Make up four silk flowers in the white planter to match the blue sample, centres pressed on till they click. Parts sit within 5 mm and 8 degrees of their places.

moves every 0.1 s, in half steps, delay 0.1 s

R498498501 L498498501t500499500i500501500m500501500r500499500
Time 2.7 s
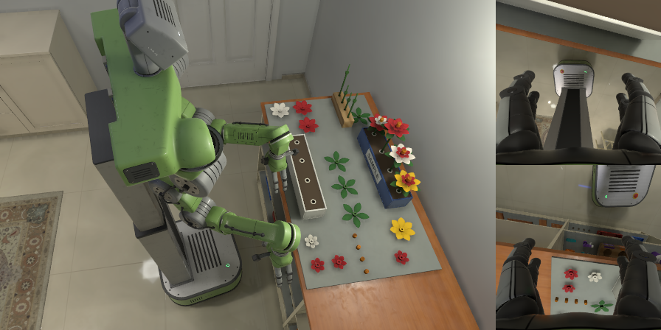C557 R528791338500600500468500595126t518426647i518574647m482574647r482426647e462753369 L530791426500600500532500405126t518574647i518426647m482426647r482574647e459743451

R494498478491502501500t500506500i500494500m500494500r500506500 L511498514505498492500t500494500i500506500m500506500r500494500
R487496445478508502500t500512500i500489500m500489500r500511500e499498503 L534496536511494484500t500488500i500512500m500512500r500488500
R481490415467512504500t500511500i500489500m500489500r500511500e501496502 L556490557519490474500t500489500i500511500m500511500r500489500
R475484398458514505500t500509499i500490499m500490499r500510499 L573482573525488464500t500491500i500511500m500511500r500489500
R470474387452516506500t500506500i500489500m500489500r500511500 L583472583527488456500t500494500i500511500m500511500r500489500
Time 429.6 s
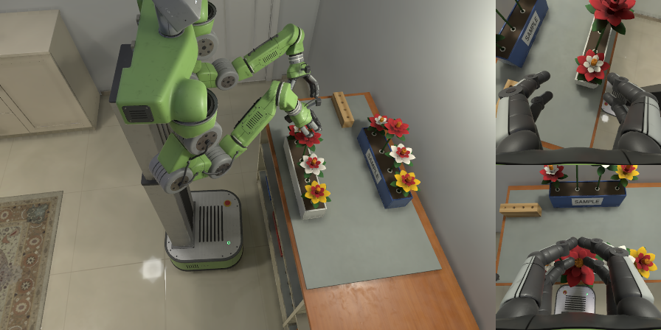C557 R567750453561579508514499401000t518493645i518507644m482514646r482487646e475738408 L563760501524578442408500461086t518551647i518449647m482449647r482551647e480734508

R496510498
R499510498
R499508498
R497504499
R497502499
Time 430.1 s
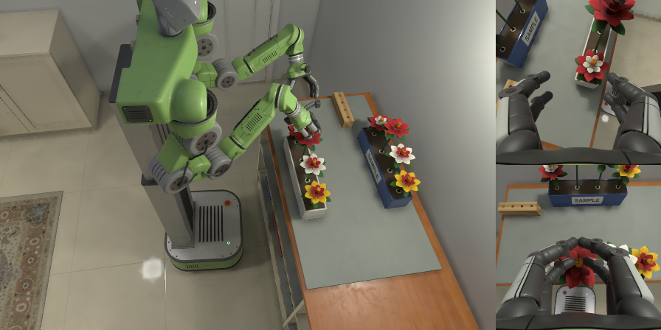C557 R567752453562578508514499401000t518493645i518507644m482514646r482487646e474739407 L562760501524578442408500461086t518551647i518449647m482449647r482551647e480734508

hold
hold
hold
R497500499t500497500i500503500m500496498r500504498
Rt500491502i500510502m500503500r500497500
Rt500486501i500514502m500507500r500492500
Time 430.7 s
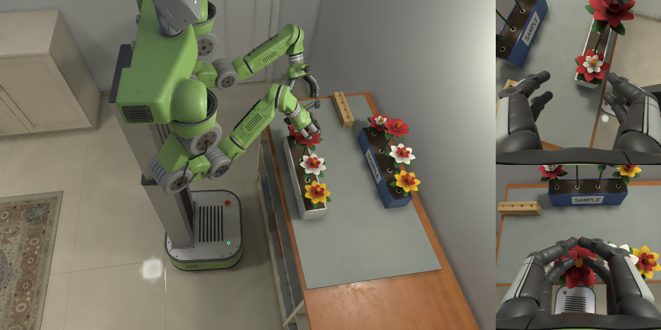C557 R567753453562578508514499401001t518491645i518508644m482515646r482486646e474739407 L562760501524578442408500461086t518551647i518449647m482449647r482551647e480734508

R499500498t500489501i500512502m500507500r500491500
hold
Rr500497500
hold
hold
R496484498t500505500i500496500m500496500r500505500
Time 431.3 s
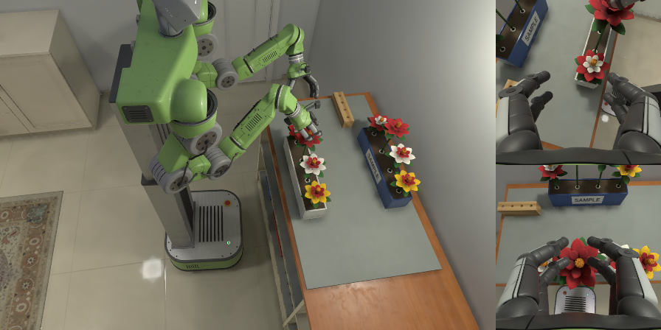C557 R567753453562578508514499401027t518478646i518521646m482522646r482478646e474739407 L562760501524578442408500461086t518551647i518449647m482449647r482551647e480734508

R496470498
R493468497503502501500i500495500m500496500
R490474495t500504500i500495500m500496500r500505500
R491480496502500499500t500504500i500495500m500496500r500505500
R494488499t500504500i500495500m500496500r500505500
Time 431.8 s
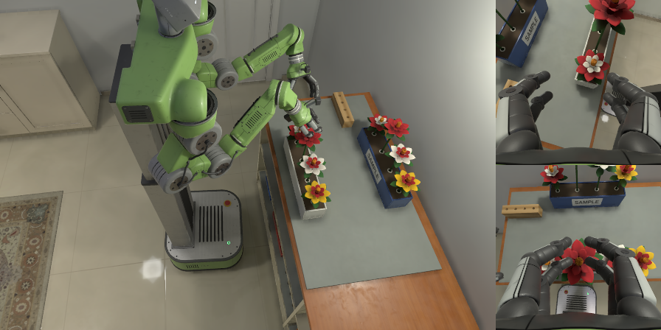C557 R566748453561579508513500401018t518483646i518517646m482518646r482482646e474737408 L563760501524578442408500461086t518551647i518449647m482449647r482551647e480734508

Rt500504500i500495500m500496500r500505500
R499500498t500504500i500495500m500496500r500505500
R499504498t500504500i500495500m500496500r500505500
R497506499t500504500i500495500m500496500r500505500
R497506499t500504500i500495500m500496500r500505500
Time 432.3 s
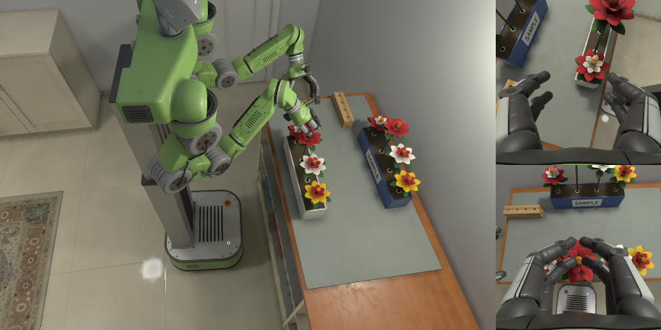C557 R566746453562578508513500401004t518490646i518510647m482512646r482490647e474737408 L562760501524578442408500461086t518551647i518449647m482449647r482551647e480734508

R496506498t500504500m500496500r500504500
R498506497m500496500
R499508498t500501500m500499500
R497508499t500505498i500492497m500495498r500507497
R497508499m500495498
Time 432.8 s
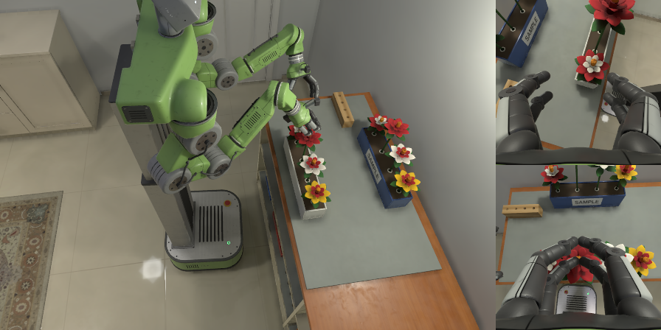C557 R566748453562578508513500401000t518493647i518507648m482508647r482494647e474737407 L562760501524578442408500461086t518551647i518449647m482449647r482551647e480734508

R497508499
R499510498
R498514497
R498518497t500504498
R499522498
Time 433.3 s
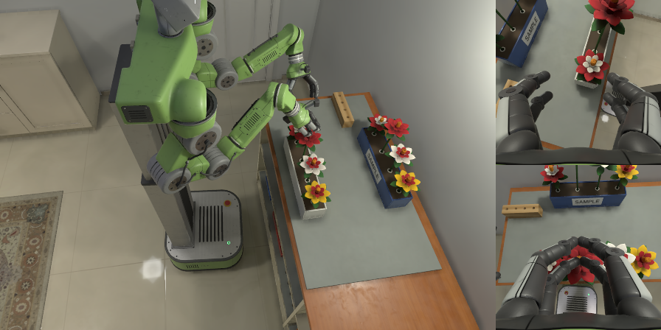C557 R566749453562578509513501401000t518494647i518506647m482508647r482496646e473738407 L562760501524578442408500461086t518551647i518449647m482449647r482551647e480734508

R499524498i500494497r500504499
hold
Rt500503498r500503499
R501516497
R501510497
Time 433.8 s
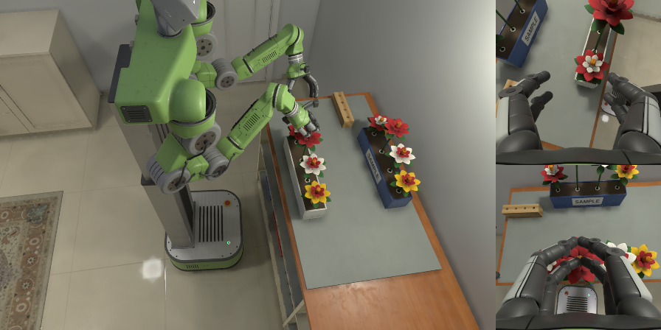C557 R565750453562578509513501401000t518493647i518506647m482509647r482497645e473738407 L562760501524578442408500461086t518551647i518449647m482449647r482551647e480734508

R502504499
R502500499
R499494498m500495497r500503499
R496488498i500495498
R496480498
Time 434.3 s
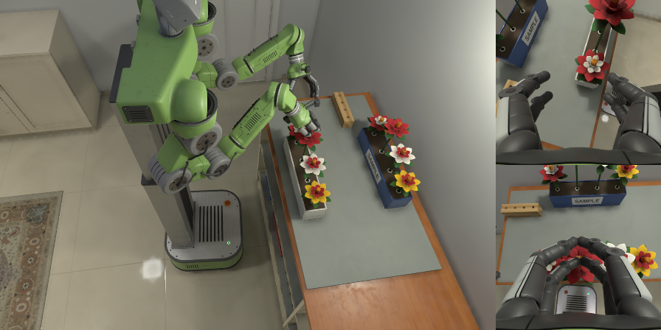C557 R566749453562578508513500401000t518493647i518505647m482509646r482496646e473738407 L563760501524578442408499461086t518551647i518449647m482449647r482551647e480734508

R497478499t500503498
R497484499
Ri500496498r500503499
hold
Rt500503499
hold
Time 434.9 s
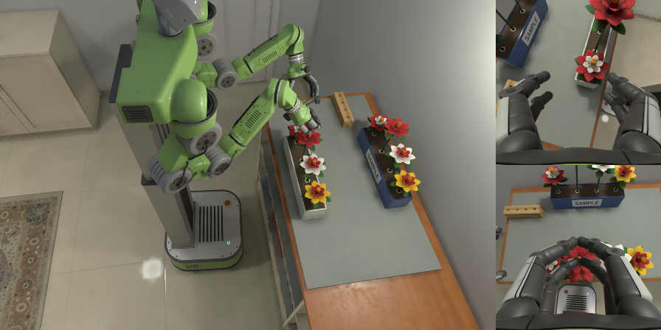C557 R566746453562578508513500401000t518493646i518505647m482509646r482496646e474736408 L562760501524578442408500461086t518551647i518449647m482449647r482551647e480734508

Rm500496499
hold
R501500497t500502498i500497498r500503498 L500496500t500495500i500503500m500503500r500498500
R514498496500502500500t500495500i500505500m500503500r500495500 L509486504t500490500i500509500m500508500r500492500
R531494493500504500500t500481501i500519501m500516501r500480501 L522472510t500488500i500512500m500512500r500489500
R550492490500506500500t500475501i500528501m500525500r500471501 L539456518i500512500m500512500r500489500
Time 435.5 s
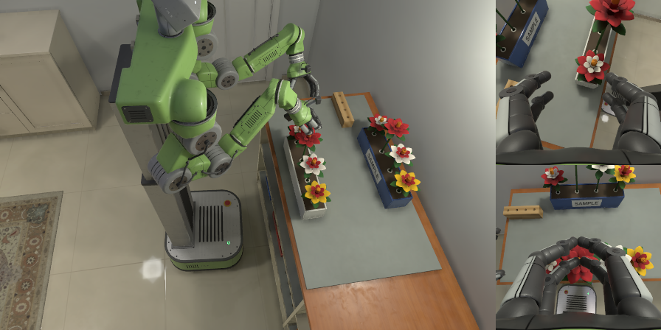C557 R567746452562578508513500401000t518492646i518506646m482509646r482495646e475736408 L563759501524578442408500461078t518546647i518452647m482452647r482548647e481734508

R567490487500508500500t500479500i500524500m500522500 L551444523i500510500m500511500r500489500
R579488484500510500500 L557438524t500496500i500505500m500505500r500495500
R586486483500510500500t500497500m500505500 L554438523t500496500i500504500m500504500r500495500
R587486482499510498500i500501500m500501500 L542448519t500499500i500501500m500501500r500498500
R586484480501510497500 L529460513t500497499i500506499m500506499r500494499
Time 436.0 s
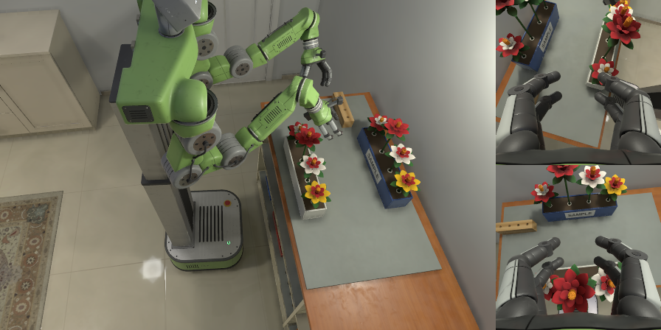C557 R586743449561579503505500400053t518465647i518534647m482534647r482467647e489732414 L577745507523578442408499462055t518536647i518465647m482465647r482535647e495722514

R579486480501510497500 L512478504t500498500i500501500m500501500r500499500
R571486482501508497500r500501500 Lt500496499i500504499m500504499r500495499
R555490487501506497500t500501500i500499500m500499500 Lt500499500i500499500m500499500r500501500
R540492489501506497500
R519496493 Li500498501
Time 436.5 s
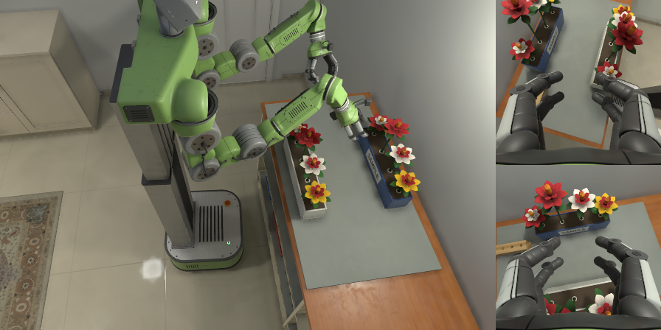C557 R605740445562579499498500400052t518466647i518534647m482534647r482466647e504725418 L581740509524578442408499461047t518532646i518469646m482469646r482531646e500718516

hold
hold
Re515520505 Le509520504
hold
Re515516505
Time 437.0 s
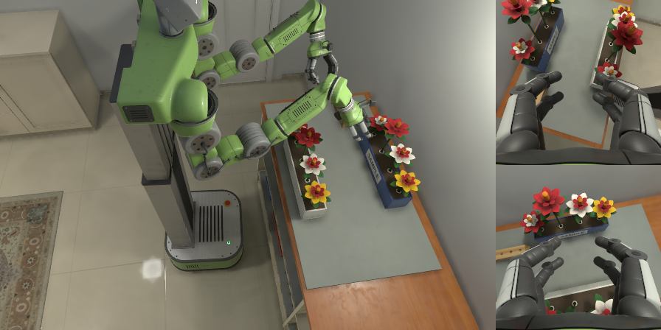C557 R609740444562578498496500400051t518467647i518533647m482533647r482467647e506725418 L581740509524578442408500461050t518533646i518467647m482468646r482532646e500720517

L499498498
Re512512504
hold
hold
hold
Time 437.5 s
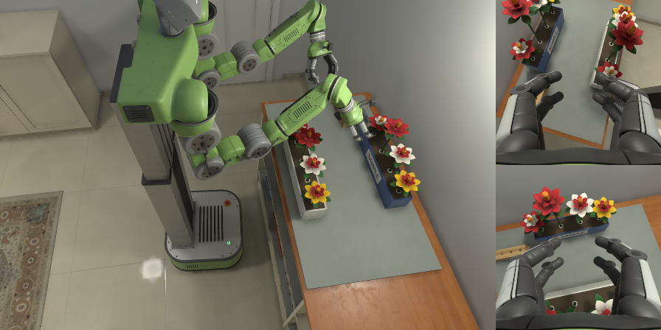C557 R609740444562578498496500400051t518467647i518533647m482533647r482467647e507726419 L581740509524578442408500461050t518533646i518467647m482468646r482533646e500721517

hold
L498498497
L497500495
hold
hold
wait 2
